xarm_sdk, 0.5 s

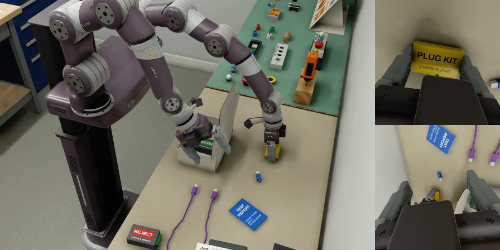R 449 -186 239, 53 10 -84, -82 -17 -54, 94. L 605 120 23, 17 2 -99, 4 -100 -1, 79. Base. Camera 664 -953 1059, -27 70 -66, 94 35 0
right.set_servo_cartesian([448.7, -185.8, 238.6, -147.3, -0.4, -78.3])
right.set_gripper_position(850)
left.set_servo_cartesian([605.3, 119.8, 22.6, -179.4, -9.7, 2.3])
left.set_gripper_position(712)
base.move(0.0, 0.0, 0.0)

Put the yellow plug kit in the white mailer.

right.set_servo_cartesian([513.8, -191.6, 195.6, -158.5, -12.9, -64.8])
left.set_servo_cartesian([586.7, 110.6, 116.0, -180.0, -10.2, 8.3])
left.set_gripper_position(693)
